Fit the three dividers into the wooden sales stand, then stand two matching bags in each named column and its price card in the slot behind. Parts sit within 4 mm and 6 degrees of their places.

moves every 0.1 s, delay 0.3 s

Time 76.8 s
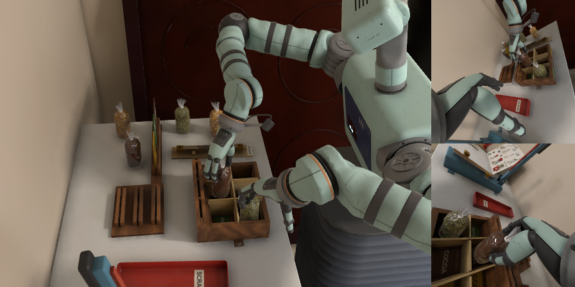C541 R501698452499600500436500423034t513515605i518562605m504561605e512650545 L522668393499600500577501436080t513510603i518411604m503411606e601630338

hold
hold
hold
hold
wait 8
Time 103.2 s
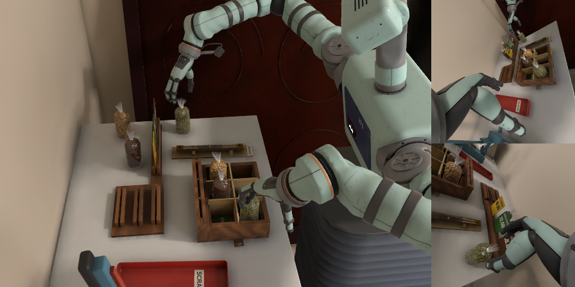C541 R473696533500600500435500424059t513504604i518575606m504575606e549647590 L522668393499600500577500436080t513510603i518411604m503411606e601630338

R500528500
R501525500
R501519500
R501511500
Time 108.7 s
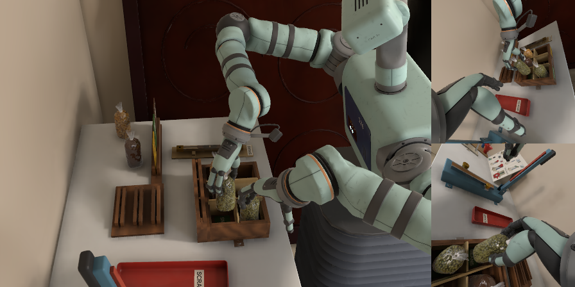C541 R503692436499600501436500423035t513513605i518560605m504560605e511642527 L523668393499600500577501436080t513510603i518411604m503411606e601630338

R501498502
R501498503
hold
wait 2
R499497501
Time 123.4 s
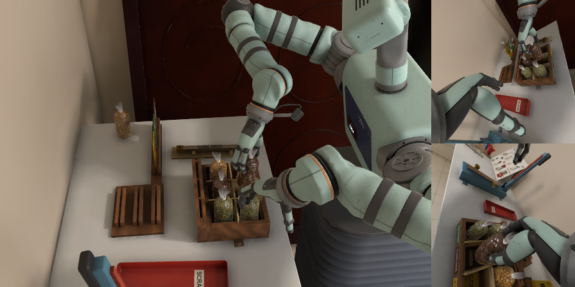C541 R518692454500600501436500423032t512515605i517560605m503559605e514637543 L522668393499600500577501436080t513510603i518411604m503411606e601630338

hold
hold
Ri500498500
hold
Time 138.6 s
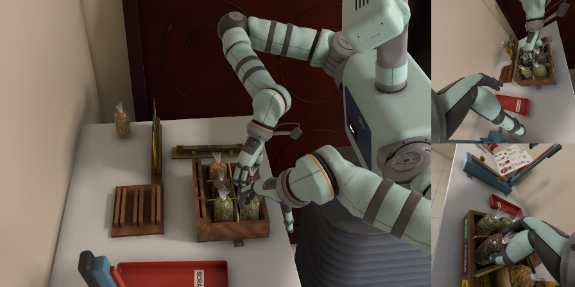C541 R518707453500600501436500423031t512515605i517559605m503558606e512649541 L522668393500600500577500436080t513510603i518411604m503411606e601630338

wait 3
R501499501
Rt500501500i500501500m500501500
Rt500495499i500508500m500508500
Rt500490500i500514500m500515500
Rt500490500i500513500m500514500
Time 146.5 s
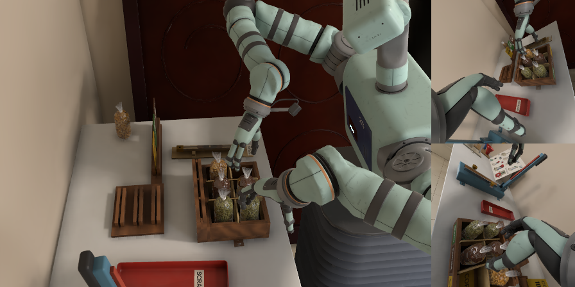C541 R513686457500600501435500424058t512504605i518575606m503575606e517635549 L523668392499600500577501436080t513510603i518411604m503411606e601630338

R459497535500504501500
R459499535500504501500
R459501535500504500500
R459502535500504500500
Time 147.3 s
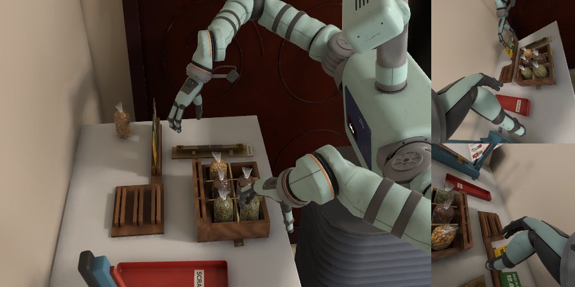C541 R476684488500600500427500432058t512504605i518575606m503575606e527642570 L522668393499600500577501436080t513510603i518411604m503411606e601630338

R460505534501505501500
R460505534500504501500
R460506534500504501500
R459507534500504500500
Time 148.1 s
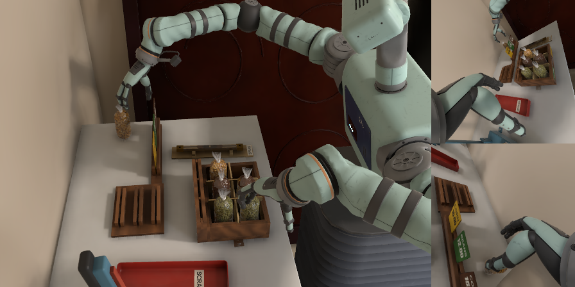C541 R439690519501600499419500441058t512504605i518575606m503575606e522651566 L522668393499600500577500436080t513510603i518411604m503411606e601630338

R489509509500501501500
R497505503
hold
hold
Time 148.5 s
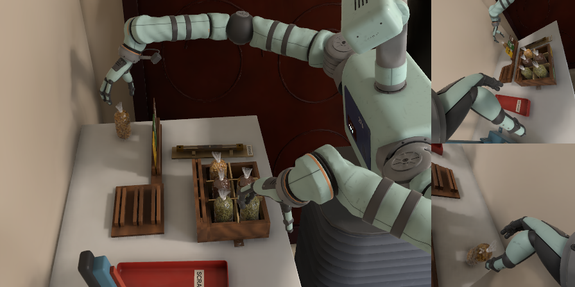C541 R428695528501600499418500443058t512504605i518575606m503575606e517656558 L522668393499600500577500436080t513510603i518411604m503411606e602630338

hold
hold
hold
hold
R502498499
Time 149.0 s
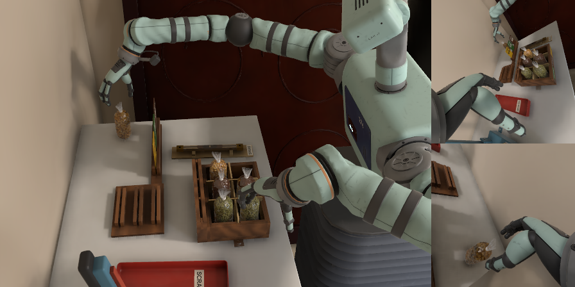C541 R428696528500600500418500443058t512504605i518575606m503575606e517656558 L522668393499600500577500436080t513510603i518411604m503411606e602630338

hold
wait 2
R501507499
R501518499
R501525499501500500500
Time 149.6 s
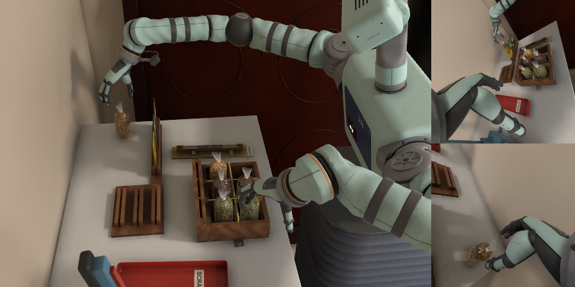C541 R428696528500600500418500443058t512504605i518575606m503575606e517656558 L522668393499600500577500436080t513510603i518411604m503411606e602630338

R501528499e498512496
R501525500e498511496
R501518500e498510495
R502511500
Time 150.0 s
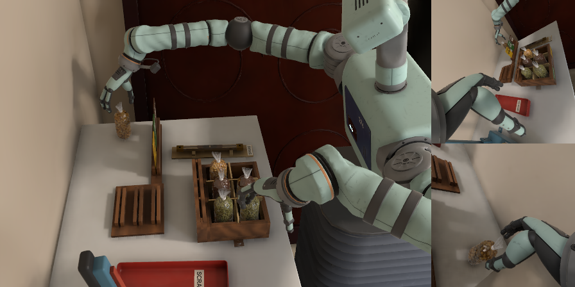C541 R428705527500600500418500443058t512504605i518575606m503575606e517661558 L522668393499600500577500436080t513510603i518411604m503411606e602630338

R502505501
R502501501
hold
hold
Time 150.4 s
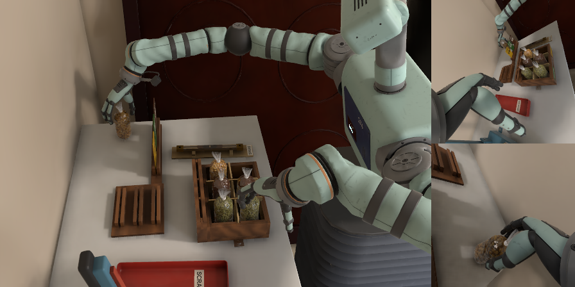C541 R428713527500600501418500443058t512504605i518575606m503575606e517664557 L522668393499600500577500436080t513510603i518411604m503411606e602630338

Ri500498500m500497500
Rt500506500i500492500m500492500
Rt500510500i500489500m500489500
Ri500496500m500494500
Rt500503500i500495500m500496500
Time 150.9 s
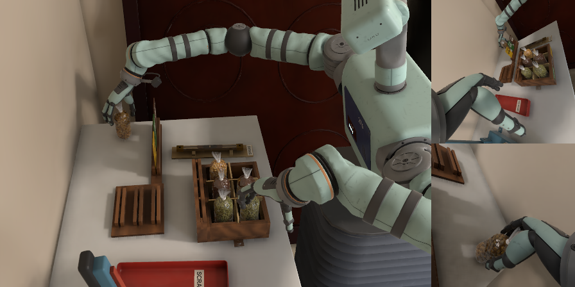C541 R428713527500600501418500443057t512504605i518573606m503573606e517664557 L522668393499600500577500436080t513510603i518411604m503411606e602630338

Rt501501499m500497499
Rt501505499i500493499m500496499
Rt501506499i500494499m500496499
Rt500506499i500494499m500496499
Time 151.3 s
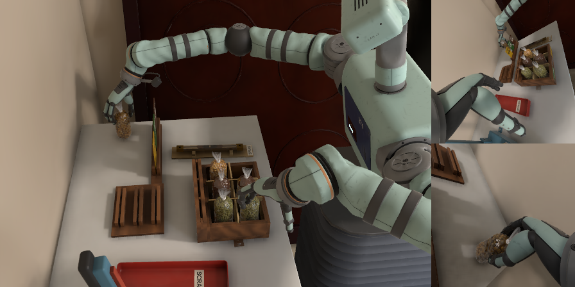C541 R428713528500600501418500443041t512512605i517565606m503564606e517664557 L522668393499600500577500436080t513510603i518411604m503411606e602630338

Rt500506500m500496500
R502496500t500505500
R502486500t500503500m500497500
R502473499i500497500
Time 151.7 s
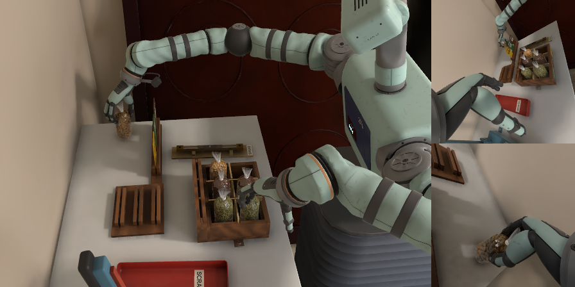C541 R428713527500600501418500443033t513515604i517560605m503561605e517664557 L522668393499600500577500436080t513510603i518411604m503411606e602630338

R506460497t500502500
R511451494500499500500t500502500i500498500
R518450490500498500500t500502500
R526454485500497500500t500502500m500498500
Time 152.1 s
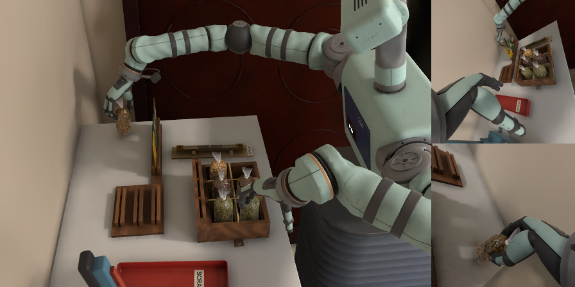C541 R428705527500600501418500443031t513515604i517559605m503559605e518659559 L522668393500600500577500436080t513510603i518411604m503411606e602630338

R533461480499497500500e513477516
R538467477499496500500
R541473474500496499500
R543479473500496499500
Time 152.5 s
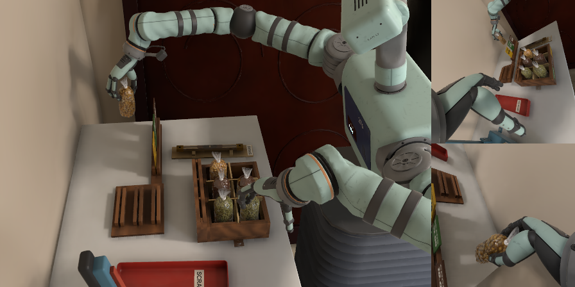C541 R437685522499600501420500440032t513514605i517559605m503559606e523648566 L522668393500600500577500436080t513510603i518411604m503411606e602630338

R545484472499496499500
R546486472499496499500
R546489472500496499500
R546491471500496499500
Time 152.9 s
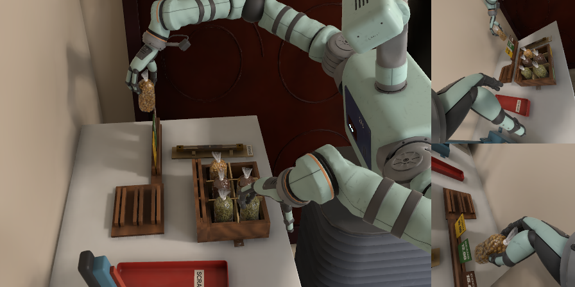C541 R455675510499600501423500436032t513514605i518559605m503559606e529641572 L522668393500600500577500436080t513510603i518411604m503411606e601630338

R546493470500496499500
R547496470499496499500t500502500
R547498471499495499500e501489496
R547500471500495499500
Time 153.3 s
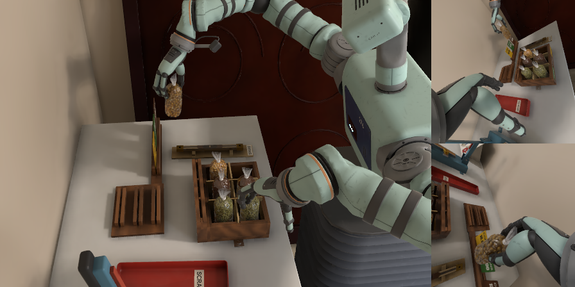C541 R474671497499600501427500432032t513514605i518559605m503559606e532637574 L523668393500600500577500436080t513510603i518411604m503411606e601630338

R547504471500496499500
R545508471499496500500
R544515472499496499500
R540523475500497499500
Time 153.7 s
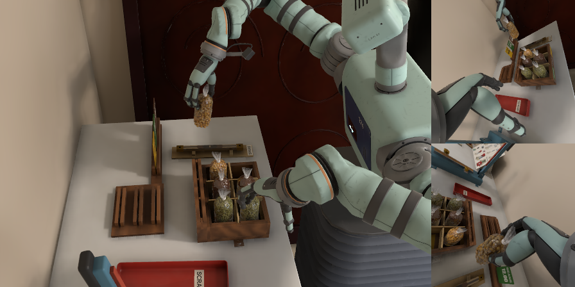C541 R495671484499600501431500427033t513513605i518559605m503559606e532632571 L523668393500600500577500436080t513510603i518411604m503411606e601630338

R530531482
R521535488500498500500
R512529494
R505520499
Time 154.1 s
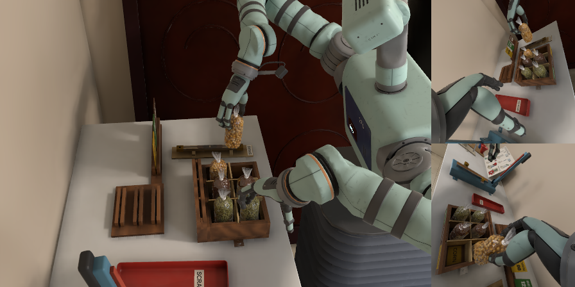C541 R512680473499600501435500424032t513514605i518558605m503558606e525633564 L523668393499600500577500436080t513510603i518411604m503411606e601630338

R502510501
hold
hold
hold
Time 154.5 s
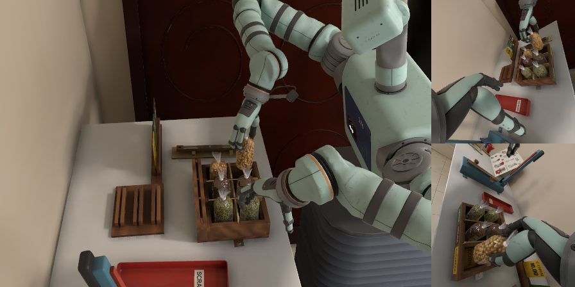C541 R517692470499600501436500423032t513514605i518558605m503558606e522638561 L522668393500600500577500436080t513510603i518411604m503411606e601630338

hold
hold
hold
R500498502
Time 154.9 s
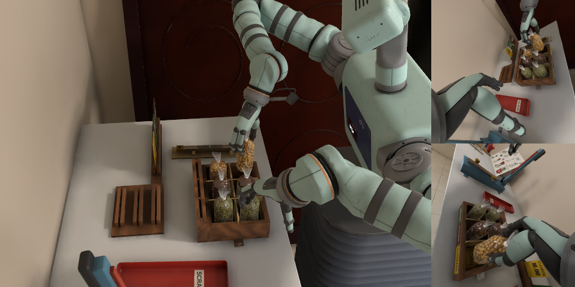C541 R517692470499600501436500423032t513514605i518558605m503558606e522638561 L523668393499600500577501436080t513510603i518411604m503411606e601630338

hold
hold
hold
hold
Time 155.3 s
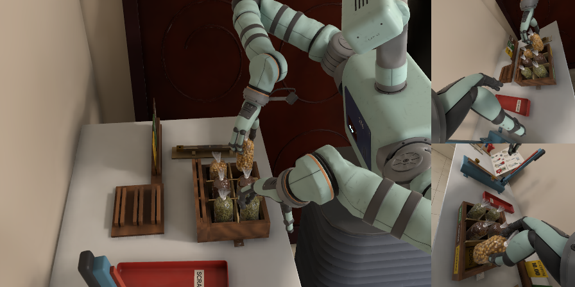C541 R516692470499600501436500423032t513514605i518558605m503558606e522638562 L522668393499600500577501436080t513510603i518411604m503411606e601630338

R500503500
R500508500
R500510501
R501509501
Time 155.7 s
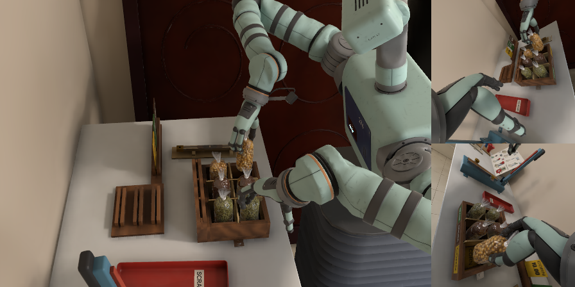C541 R516692470499600501436500423032t513514605i518558605m503558606e522639561 L522668393499600500577500436080t513510603i518411604m503411606e601630338

R501506501
R501503501
hold
hold
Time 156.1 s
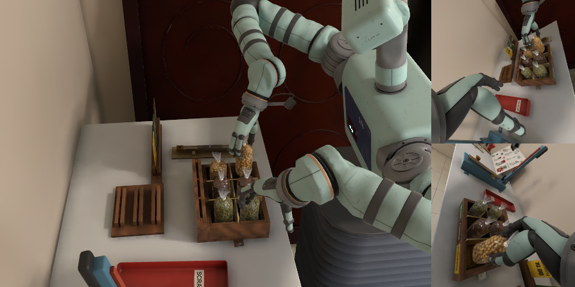C541 R516697470499600501436500423032t513514605i518558605m503558606e521642561 L522668393499600500577500436080t513510603i518411604m503411606e601630338

hold
hold
hold
hold
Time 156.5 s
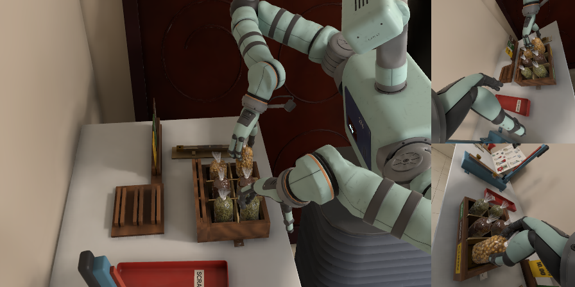C541 R516698470499600501436500423032t513514605i518558605m503558606e521642561 L522668393499600500577501436080t513510603i518411604m503411606e601630338

hold
hold
hold
hold
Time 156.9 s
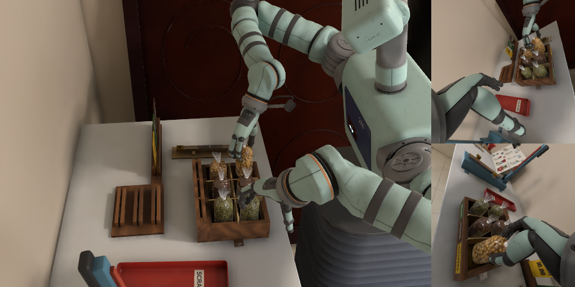C541 R516698470499600501436500423032t513514605i518558605m503558606e521642561 L522668393499600500577500436080t513510603i518411604m503411606e601630338

R500509501
R498519502
R499520502
R500517501
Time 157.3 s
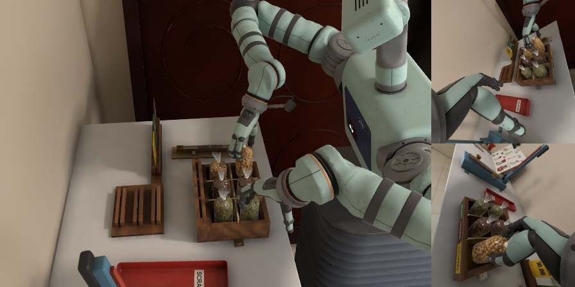C541 R516699470499600501436500423032t513514605i518558605m503558606e520644561 L523668393499600500577501436080t513510603i518411604m503411606e601630338

R501511500
R501505500
hold
hold
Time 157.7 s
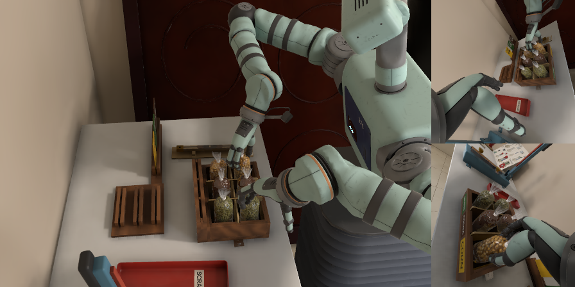C541 R515707471499600501436500423032t513514605i518558605m503558606e519650561 L522668393500600500577500436080t513510603i518411604m503411606e601630338

hold
hold
hold
Rt500500499i500502501m500502500
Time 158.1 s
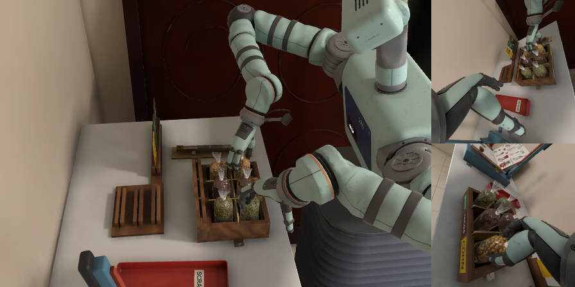C541 R515708471499600501436500423032t513514605i518558605m503558606e519651561 L522668393499600500577501436080t513510603i518411604m503411606e601630338

Rt500495500i500509501m500509500
Rt500491500i500514500m500515500
Rt500492500i500513499m500514499
hold
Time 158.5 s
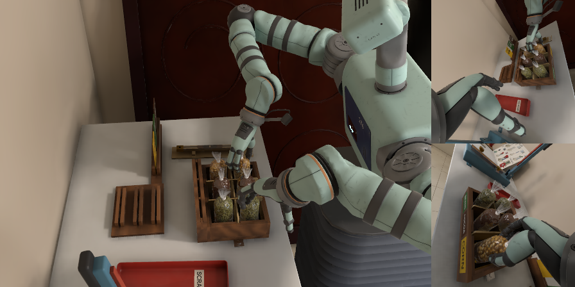C541 R515708471499600501436500423037t513512605i518562606m503561606e519651561 L522668393499600500577500436080t513510603i518411604m503411606e601630338

hold
R501499501m500501500
hold
hold
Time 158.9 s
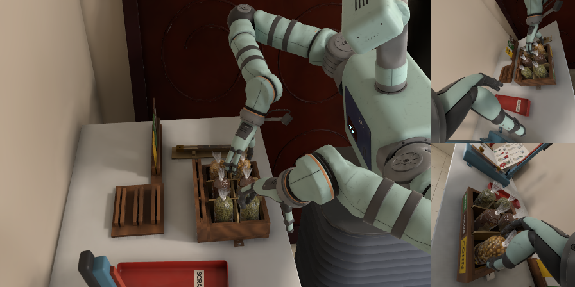C541 R515708471499600501436500423058t513505605i518574605m503575605e519651561 L522668393499600500577500436080t513510603i518411604m503411606e601630338

hold
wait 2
R503502502499500499500
R504506503
R503504503499500499500
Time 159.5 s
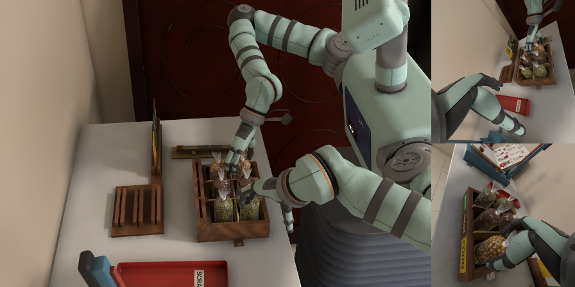C541 R515708471499600501436500423058t513504605i518575605m503575605e519651561 L522668393499600500577500436080t513510603i518411604m503411606e601630338

hold
hold
hold
Rt500505500i500494500m500494500
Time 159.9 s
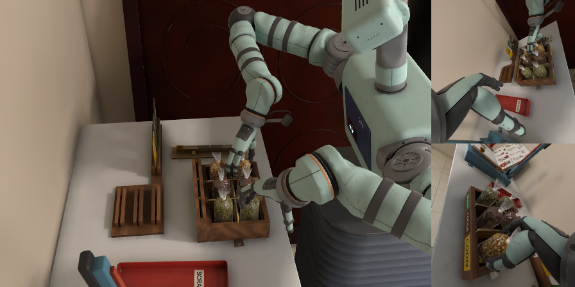C541 R516710471501600500436500423058t513504605i518575605m503575605e520653562 L522668393499600500577500436080t513510603i518411604m503411606e601630338

Rt500511500i500488500m500489500
Rt500511500i500488500m500488500
Rt500501500i500499500m500499500
Rt500505500i500497500m500499500
Rt500503500i500497500m500497500
Rt500504500m500495500
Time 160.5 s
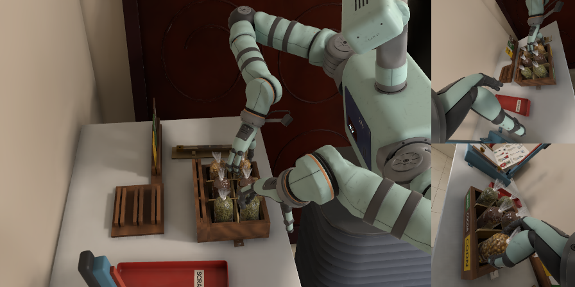C541 R516710471501600500436500423038t513513605i518564605m503564605e520653562 L522668393499600500577500436080t513510603i518411604m503411606e601630338

Rm500499500
Rt500507499i500495500m500498500
Rt500508498i500495499m500498499
Rt501508499i500495499m500497499
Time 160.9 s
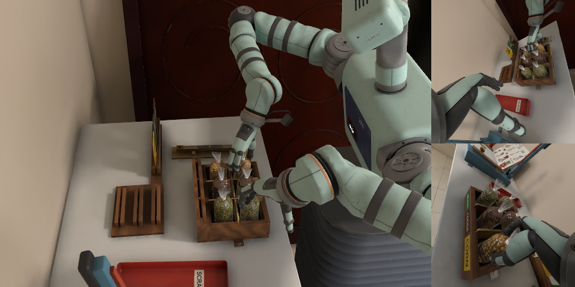C541 R516710471501600500436500423036t513515605i518563605m503563605e520653562 L522668393499600500577500436080t513510603i518411604m503411606e601630338

Ri500495499
Rm500498500
Rt500505499
R501496501t500504500m500498500
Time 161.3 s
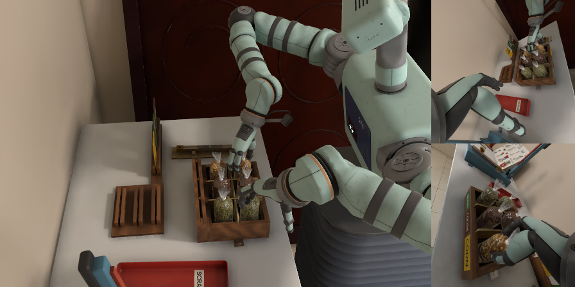C541 R516710471501600500436500423029t513519604i518560605m503562605e520653562 L522668393499600500577500436080t513510603i518411604m503411606e601630338

R501492501t500502500i500498500
R501490500
R502491499
R502494499t500502500
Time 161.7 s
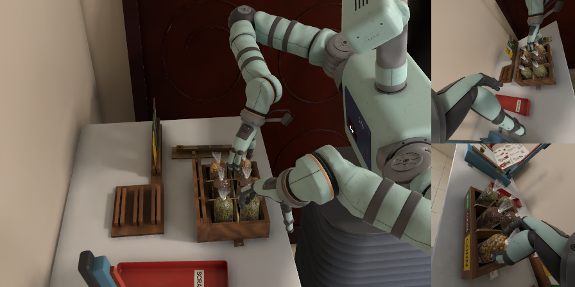C541 R516709471501600500436500423029t513519605i518560605m503561605e520652562 L522668393499600500577500436080t513510603i518411604m503411606e601630338

R502496499
R502500499t500501500
R501504500
R501506500
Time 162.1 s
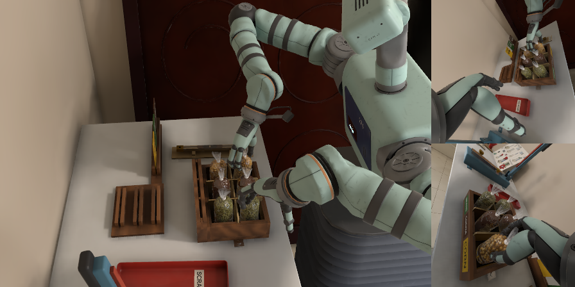C541 R516706471501600500436500423030t513518605i518560605m503561605e520650562 L522668393499600500577500436080t513510603i518411604m503411606e601630338

R501505500
R501502501
R501500501
Ri500499500
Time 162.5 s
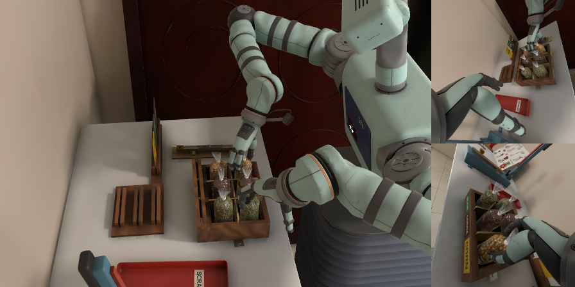C541 R516709470501600500436500423030t513518605i518559605m503560605e519652561 L522668393499600500577500436080t513510603i518411604m503411606e601630338

hold
hold
hold
hold
Rm500499500
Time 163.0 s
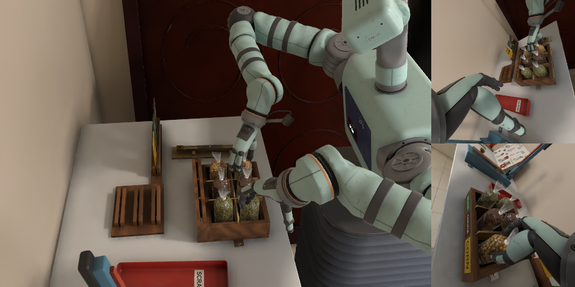C541 R516709470501600500436500423030t513518605i518559605m503560605e519652561 L522668393499600500577500436080t513510603i518411604m503411606e601630338

Rt500499500i500502500m500502500
Rt500492500i500509500m500509500
Rt500488500i500514500m500513500
Rt500488500i500512500m500511500
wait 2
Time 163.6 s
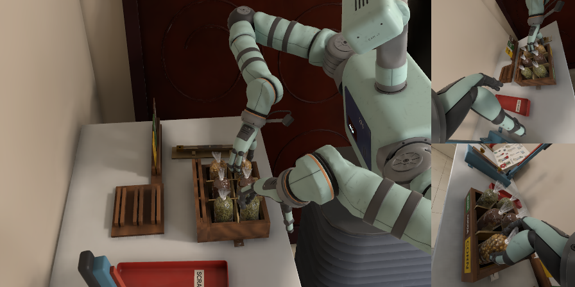C541 R516709470501600500436500423040t513513605i518565606m503566605e519652561 L522668393499600500577500436080t513510603i518411604m503411606e601630338

Rt500499500
hold
hold
hold
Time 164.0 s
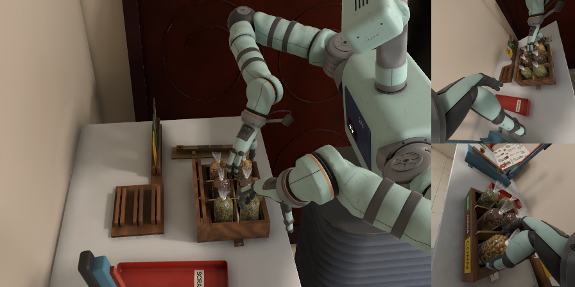C541 R516709470501600500436500423058t512504605i518575606m503574605e519652561 L522668393499600500577500436080t513510603i518411604m503411606e601630338

hold
hold
hold
hold
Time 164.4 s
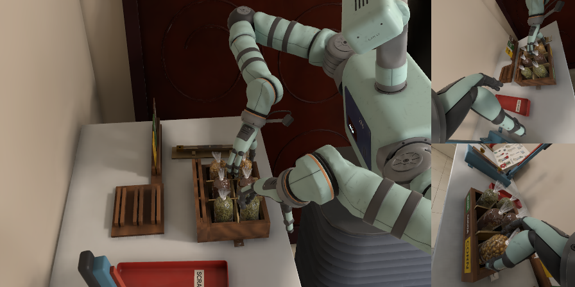C541 R516709470501600500436500423058t512504605i518575606m503575605e519652561 L522668393499600500577500436080t513510603i518411604m503411606e601630338

hold
R501487501t500498500m500498500
R501473501t500504500i500494500m500493500
R501463501t500509500i500489500m500489500
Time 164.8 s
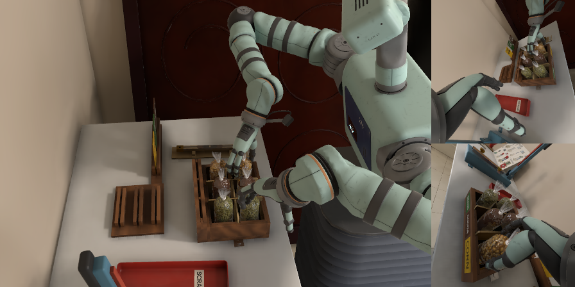C541 R516709470501600500436500423058t512504605i518575606m503575605e519652561 L522668393499600500577500436080t513510603i518411604m503411606e601630338

R500459502m500495500
R493463506500502500500t500508500i500496500m500495500
R483472512500504501500t500499500i500498500m500498500
R471482519500509501500t501503499i500495499m500496499
